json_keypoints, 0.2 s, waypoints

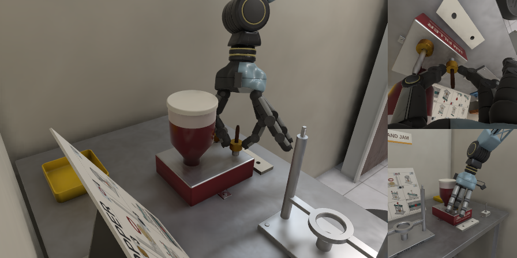R 699 -2 896, 9 34 -94, -91 40 6, 24, tips 0 -25 175, 30 115 165, 0 22 177, -30 110 169. Camera 911 572 1268, -16 -85 -50, -98 18 1
{"arm": {"points": [688.1, -42.7, 1008.5, 719.1, -11.2, 894.8, 679.3, 6.5, 897.2], "thumb": [0.0, -25.4, 175.1], "index": [30.3, 115.3, 164.6], "middle": [0.0, 21.5, 177.0], "ring": [-30.3, 109.7, 169.0]}}

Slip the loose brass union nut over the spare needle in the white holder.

{"arm": {"points": [688.2, -42.8, 1026.3, 712.6, -8.3, 913.1, 686.1, 3.4, 914.7], "thumb": [0.0, -15.1, 171.7], "index": [30.3, 107.3, 169.6], "middle": [0.0, 6.1, 171.8], "ring": [-30.3, 108.7, 170.0]}}
